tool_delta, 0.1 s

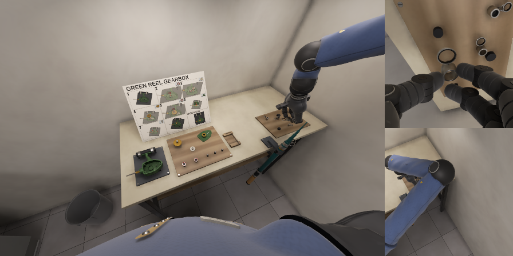R 534 491 504, 42 89 17, -8 -15 99, 7, tips 0 -17 176, 15 19 179, -15 5 176. Base. Camera 591, 0 76 65, 100 0 0

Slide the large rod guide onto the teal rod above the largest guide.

R486498460491503480493t500506498i500491497m500500500 B500500500
